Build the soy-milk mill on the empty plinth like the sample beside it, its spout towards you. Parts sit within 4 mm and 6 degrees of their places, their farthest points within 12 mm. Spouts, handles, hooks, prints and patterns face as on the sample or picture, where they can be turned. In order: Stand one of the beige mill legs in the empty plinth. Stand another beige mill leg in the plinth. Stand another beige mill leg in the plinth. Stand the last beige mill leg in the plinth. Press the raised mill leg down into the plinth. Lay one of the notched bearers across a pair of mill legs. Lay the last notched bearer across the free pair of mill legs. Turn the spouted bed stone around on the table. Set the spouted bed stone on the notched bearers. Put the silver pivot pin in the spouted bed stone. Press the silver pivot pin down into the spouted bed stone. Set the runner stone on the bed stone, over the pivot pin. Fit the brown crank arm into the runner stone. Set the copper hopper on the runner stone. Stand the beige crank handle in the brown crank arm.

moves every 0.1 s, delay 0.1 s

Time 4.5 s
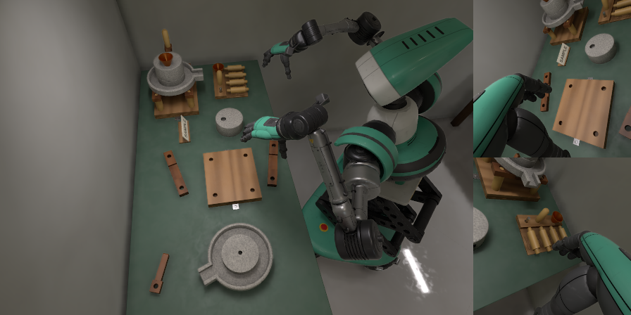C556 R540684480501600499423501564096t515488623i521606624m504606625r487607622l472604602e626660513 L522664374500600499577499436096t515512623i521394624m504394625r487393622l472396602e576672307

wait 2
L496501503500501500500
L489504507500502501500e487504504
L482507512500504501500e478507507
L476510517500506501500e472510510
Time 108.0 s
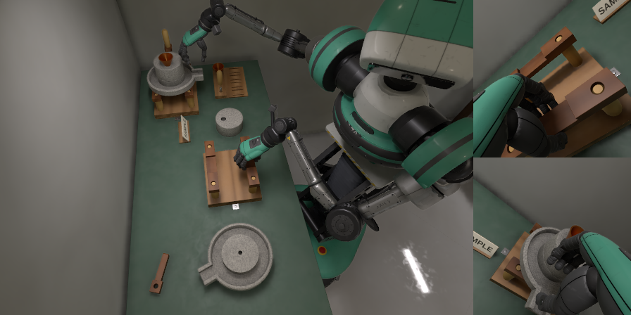C556 R460679490501600500401501483044t515518624i521576626m504576625r488576622l473579610e556670503 L512716396500600501599500511035t515479625i521428625m504428625r488429622l472431610e578690327

Lt500506500i500496500r500495500l500491500
Lt500504500m500498500
Lt500501500
hold
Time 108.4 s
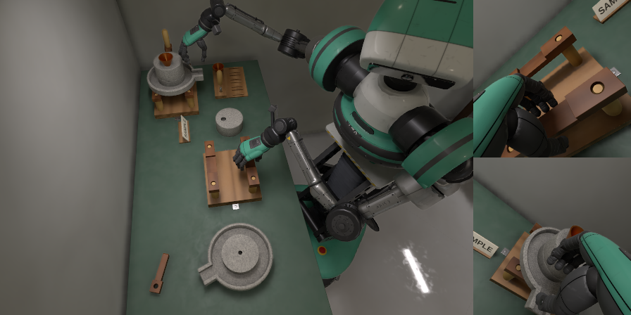C556 R460679490501600500401501483044t515518624i521576626m504576625r488576622l473579610e556670503 L512716395500600501599500511044t515483625i521424625m504424625r488424622l472422610e578690326

hold
L501495500
L501489500
L500480500
L500475500e487487498
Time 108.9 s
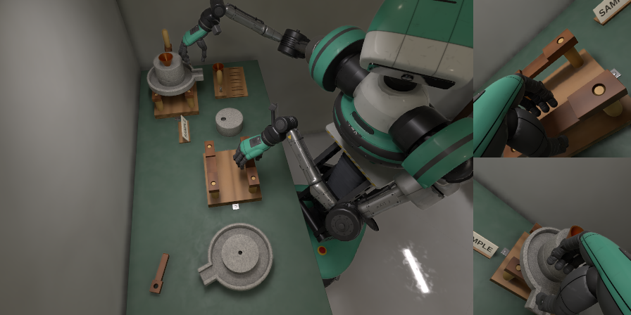C556 R460679490501600500401501483044t515518624i521576626m504576625r488576622l473579610e556670503 L513713395500600501599500512044t515483625i521424625m504424625r488424622l472421610e578690327

L500477500e486484496
L500484500e489486496
L500491500
hold
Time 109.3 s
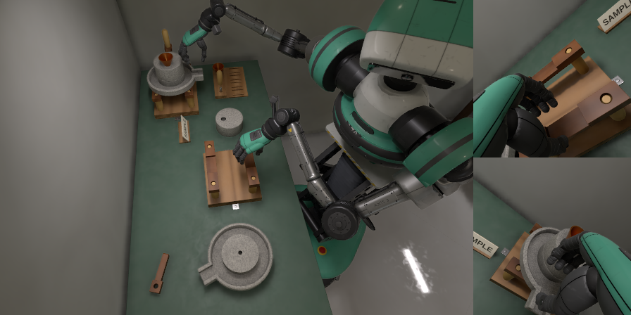C556 R459679490501600500401501483044t515518624i521576626m504576625r488576622l473579610e556670503 L512705395500600501599500512044t515483625i521424625m504424625r488424622l472421610e573685326

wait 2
Lt500501500i500497500m500499500
Lt500514501i500483498m500490500r500496500
Lt499532497i500467494m500474497r500485499l499490498
Lt500544488i500459487m500458490r500464493l499476493
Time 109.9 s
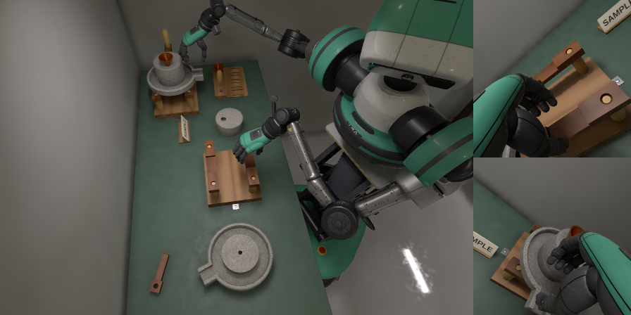C556 R460679490501600500401501483044t515518624i521576626m504576625r488576622l473579610e556670503 L512705395500600501599500512050t515486625i521419625m504422625r488423622l472421610e573684325

Lt500539482i500465485m500461487r500456486l497462481
Lt500524484i500478487r500466487l497465477
Lt500510491m500485491r500483491l499478482
Lt500503496i500496497r500491494
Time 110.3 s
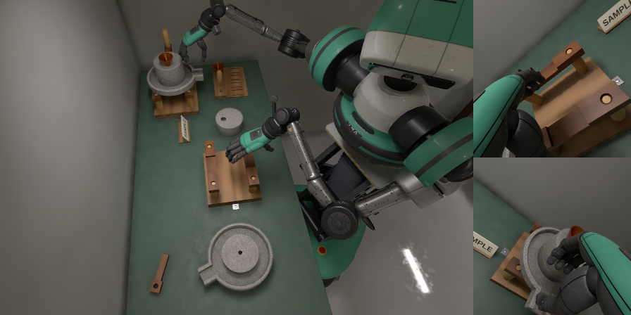C556 R460679490501600500401501483044t515518624i521576626m504576625r488576622l473579610e556670503 L512705395500600501599500511096t515533610i521374610m504377613r488378611l469384593e573684325

Lr500495496l501497497
L500500497500499500500t501496504i500504504m500505504r500503503l502504504
L499500491500497500500
L498502481500493500500t500496504i500505505l501503503
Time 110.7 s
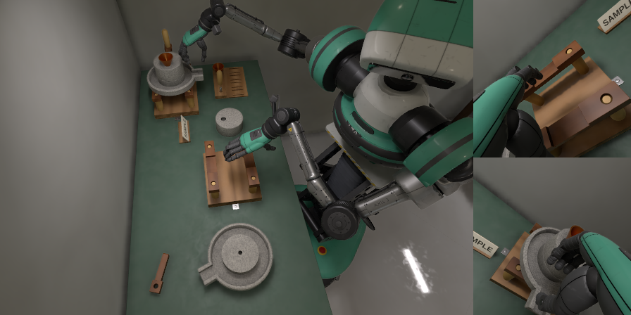C556 R460679490501600500401501483044t515518624i521576626m504576625r488576622l473579610e556670503 L512705395500600501599500512096t515535607i521371608m504371609r488371606l470377585e573684325

L497503469500490500500t500496503i500504503m500503502l500501501
L496504459500487500500t500494503i500505502m500502501
L495505452500484500500t500501500i500501501m500501501l500499499
L495506449500483500500t500497502i500503502m500501501l500500501e512501477
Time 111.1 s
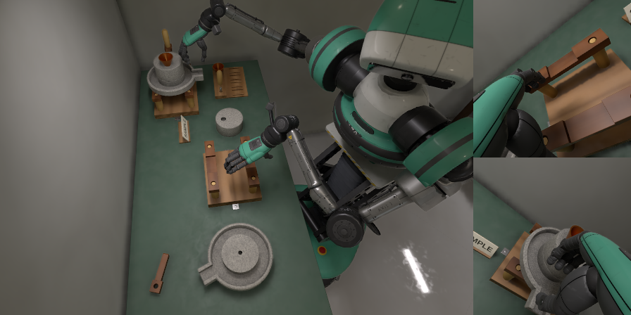C556 R460679490501600500401501483044t515518624i521576626m504576625r488576622l473579610e556670503 L511706384500600501597500525096t515530612i521378613m504377614r488376610l471380589e576686320

L495506448499483500500t500488506i500508504m500504501
L494506449499483500500t500499500i500501500m500501500
L494506450500484500500t500504499i500496498m500499500
L495507451500484499500t500507497
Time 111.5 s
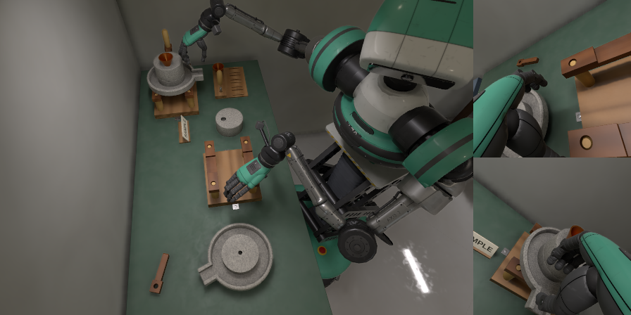C556 R460679490501600500401501483044t515518624i521576626m504576625r488576622l473579610e556670503 L509708363499600500588500547096t515523616i521383616m504379615r488376610l471380590e581687311

L495507451500484499500
L495507453499484500500t500501499e510497485
L495507453499484500500
L495508455499485500500
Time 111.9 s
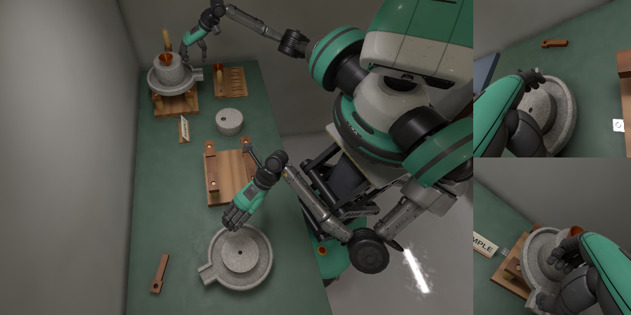C556 R460679490501600500401501483044t515518624i521576626m504576625r488576622l473579610e556670503 L506712340500600500573500568096t515529613i521377613m504377615r488376610l471380590e587686303

L496510456500486500500
L496511458500486500500
L496511461500487500500
L497512469500490500500
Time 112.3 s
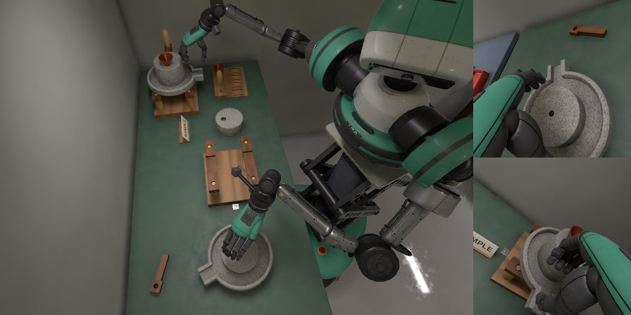C556 R460679490501600500401501483044t515518624i521576626m504576625r488576622l473579610e556670503 L504715324500600500560499580096t515529613i521377613m504377615r488376610l471380590e590686301

L498512481499494500500
L499509491499497500500
L500504497
hold
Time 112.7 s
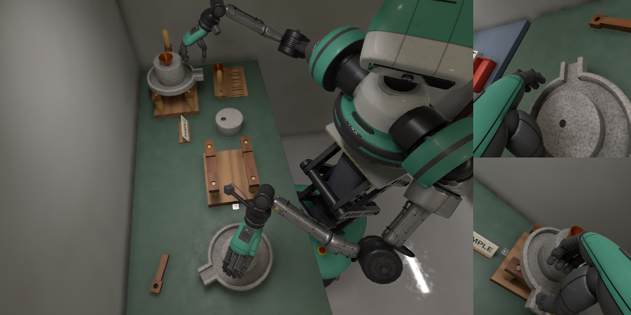C556 R460679490501600500401501483044t515518624i521576626m504576625r488576622l473579610e556670503 L503720315501600500551500586096t515529613i521377613m504377615r488376610l471380590e591686300

hold
L500500500
L500503500
L500509500
L500516500500499501500e503502500
